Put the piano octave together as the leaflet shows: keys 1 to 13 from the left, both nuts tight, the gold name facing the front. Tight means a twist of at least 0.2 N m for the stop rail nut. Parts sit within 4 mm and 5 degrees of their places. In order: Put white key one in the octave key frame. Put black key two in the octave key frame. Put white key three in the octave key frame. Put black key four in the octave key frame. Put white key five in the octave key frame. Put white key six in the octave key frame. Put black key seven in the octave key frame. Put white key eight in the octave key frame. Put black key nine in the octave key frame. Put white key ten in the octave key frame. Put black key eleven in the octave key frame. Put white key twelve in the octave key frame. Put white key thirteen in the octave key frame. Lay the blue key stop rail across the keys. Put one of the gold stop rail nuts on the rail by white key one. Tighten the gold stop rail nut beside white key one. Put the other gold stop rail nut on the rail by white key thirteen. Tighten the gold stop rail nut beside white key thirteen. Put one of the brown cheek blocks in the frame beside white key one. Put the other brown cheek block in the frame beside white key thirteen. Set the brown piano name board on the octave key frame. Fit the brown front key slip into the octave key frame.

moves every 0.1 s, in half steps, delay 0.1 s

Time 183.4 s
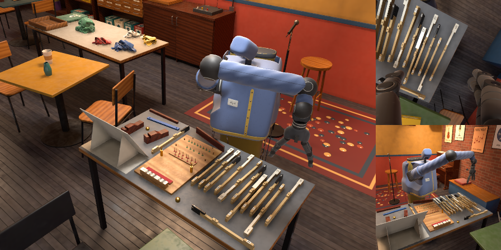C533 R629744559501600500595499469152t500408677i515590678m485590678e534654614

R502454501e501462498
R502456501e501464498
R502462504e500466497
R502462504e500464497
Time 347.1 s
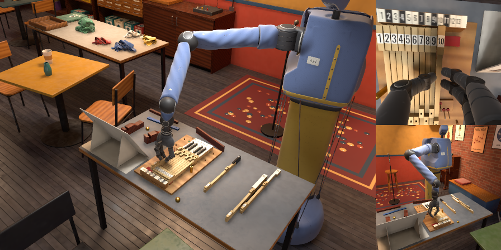C533 R474806630493600501424494565009t500484677i515515678m485515678e508659716

Rt500498499i500504499m500504499
Rt500497499
Rt500497500i500502500
Rt500497501i500502501
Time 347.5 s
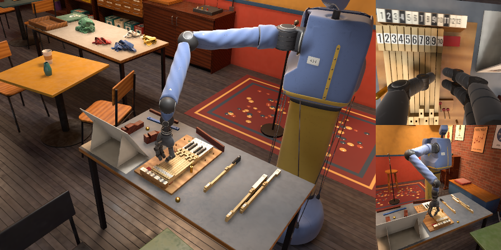C533 R474805630493600501424494565015t500481676i515518677m485519678e508659716

Rm500501501
hold
Rt500499500
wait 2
R503480500t500499500i500502500m500501500
R504460501
R508428499t500499500i500501500e498470511
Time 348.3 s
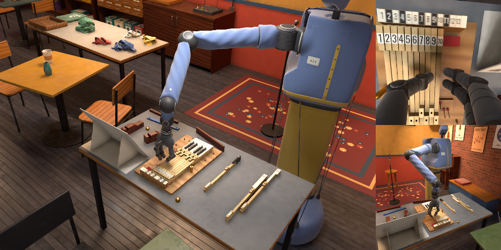C533 R474804630493600501424494565020t500478677i515520678m485521678e508659717

R515406495
R537414487
R564438478501500498500
R590476467
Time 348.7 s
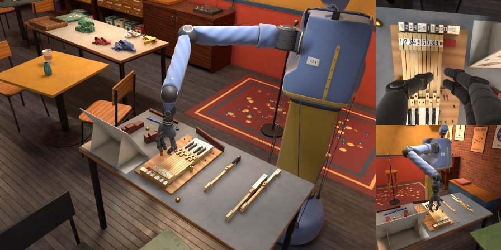C533 R478788629493600500424495565022t500477677i515522678m485521678e508652722

R608510458501500496500
R617528456501498496500e501510448
R616532458501498496500
R615532459
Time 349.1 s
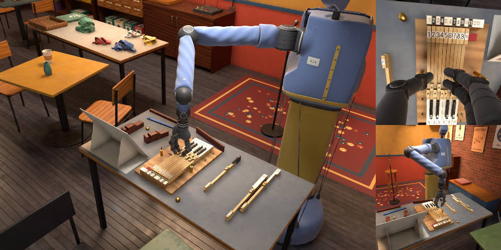C533 R500788620495600501424495564022t500477677i515522678m485521678e508652715

R616534461498500496500
R616534461498500496500e507522443
R615532459498498496500e511522430
R608530461498498496500e512524434
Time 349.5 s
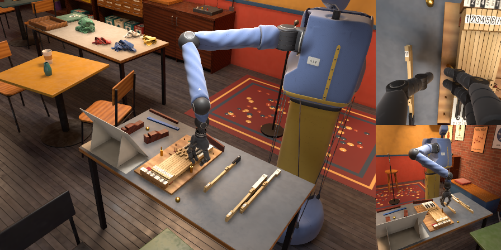C533 R525796611497600501423497564022t500477677i515522678m485521678e509656702

R595526466e513528442
R571518477e511522457
R543512487500500497500e507512474
R520502496e502504491
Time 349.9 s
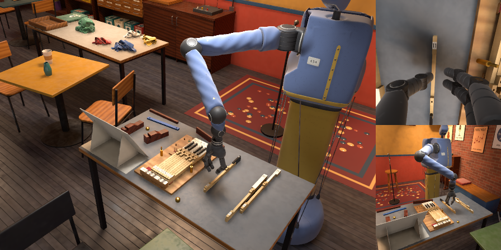C533 R545803603498600501423498564022t500477677i515522678m485521678e512661688

Re500504500
hold
hold
hold
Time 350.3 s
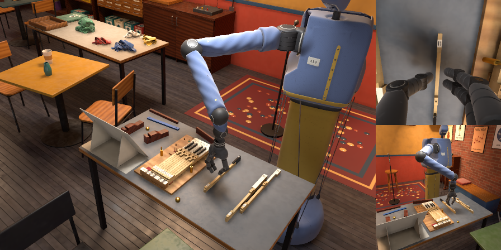C533 R547804602500600501423499564022t500477677i515522678m485521678e512661687

hold
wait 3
R504504501
R504516501
R504528501499500502500
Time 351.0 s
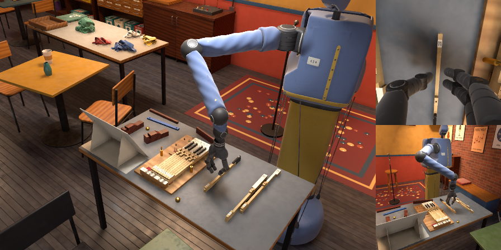C533 R547804602500600501423500564022t500477677i515522678m485521678e512661687

R503536500
R504542501
R503542503
R502530501
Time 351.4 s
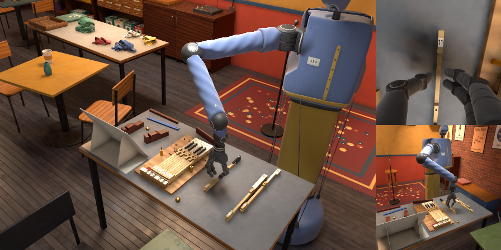C533 R548813602499600500423499564022t500477677i515522678m485521678e513666685

R503520503
hold
R503500500
hold
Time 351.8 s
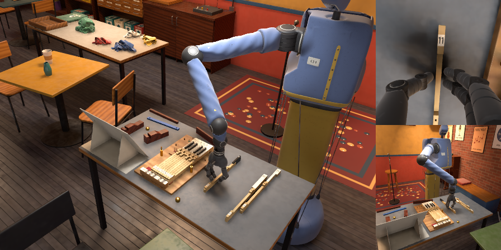C533 R548818602499600500423499564022t500477677i515522678m485521678e514669684

Rt500505500i500495500m500494500
hold
Rt500505500i500495500m500494500
Rt500505500i500495500m500494500
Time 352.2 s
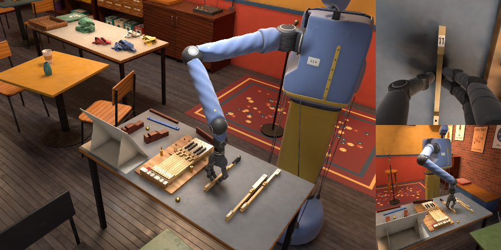C533 R548818602499600500423499564015t500481677i515518678m485518679e514669684

Rt500505500i500495500m500494499
Rt500500499i500495500m500499499
Rt500509496i500494497m500492496
Rt500518492i500488495m500485494
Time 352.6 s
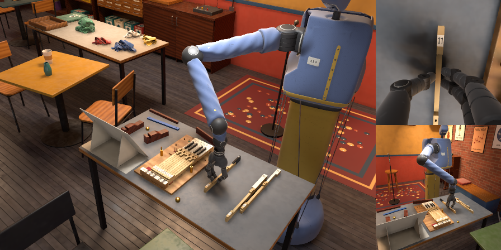C533 R548818602499600500423499564010t500482677i515514679m485515679e514669684

Rt500525488i500483492m500480492
hold
hold
Ri500483492
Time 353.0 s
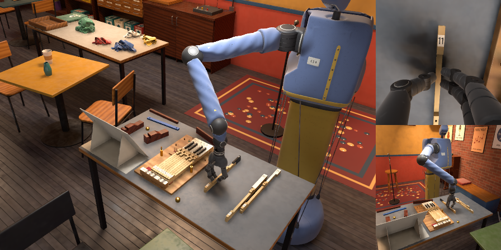C533 R548818602499600500423499564006t500485676i515514678m485514678e514669684

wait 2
R502482501
R502462501
R503438500
R504426501e493460515
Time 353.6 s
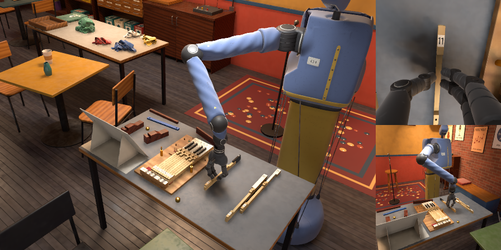C533 R548813602499600500423500564006t500485676i515513678m485514678e513667685

R503436503
R502456501
R501476498
hold
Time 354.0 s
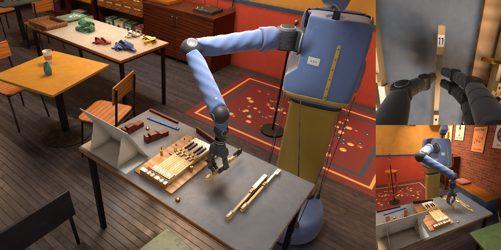C533 R548801602499600499423500564006t500485676i515513678m485514678e512660688

hold
hold
R504482501
R503468503
